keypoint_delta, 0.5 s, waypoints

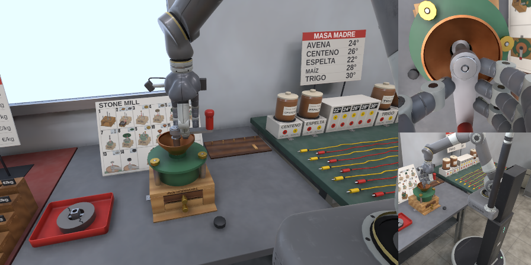R -50 280 606, -1 100 8, -1 -8 100, 25, tips 0 -25 174, 30 24 178, 0 24 178, -30 23 178. Base. Camera 533, -1 44 90, 100 3 0

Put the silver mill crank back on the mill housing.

R500512500499498515499500486t500527489i500482494m500483494r500483494 B500500500
